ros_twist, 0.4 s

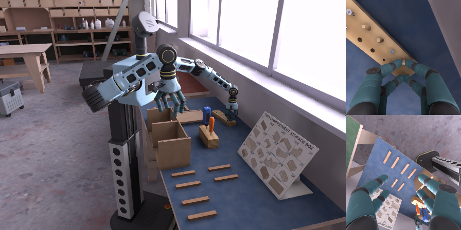R 373 -371 1321, 6 3 -100, -94 34 -4, 60, tips 19 -38 131, 19 38 131, -19 38 131, -19 -39 131. L 500 503 901, 1 0 -100, 100 1 1, 4, tips 19 10 131, 19 -10 131, -19 -5 131, -19 7 130. Base. Camera 718 -1223 1735, -33 84 -43, 93 37 -1

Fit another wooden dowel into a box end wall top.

right_twist: {linear: {x: 0.000, y: 0.000, z: 0.000}, angular: {x: 0.00, y: 0.00, z: 0.00}}
right_gripper: {position: 0.059}
right_thumb: {thumb_x: 0.000, thumb_y: 0.000, thumb_z: 0.000}
right_index: {index_x: 0.000, index_y: 0.000, index_z: 0.000}
right_middle: {middle_x: 0.000, middle_y: 0.000, middle_z: 0.000}
right_ring: {ring_x: 0.000, ring_y: 0.000, ring_z: 0.000}
left_twist: {linear: {x: 0.005, y: -0.037, z: 0.120}, angular: {x: -0.02, y: 0.02, z: -0.14}}
left_gripper: {position: 0.000}
left_thumb: {thumb_x: 0.000, thumb_y: 0.000, thumb_z: 0.000}
left_index: {index_x: 0.000, index_y: 0.000, index_z: 0.000}
left_middle: {middle_x: 0.000, middle_y: 0.000, middle_z: 0.000}
left_ring: {ring_x: 0.000, ring_y: 0.000, ring_z: 0.000}
cmd_vel: {linear: {x: 0.000, y: 0.000}, angular: {z: 0.000}}
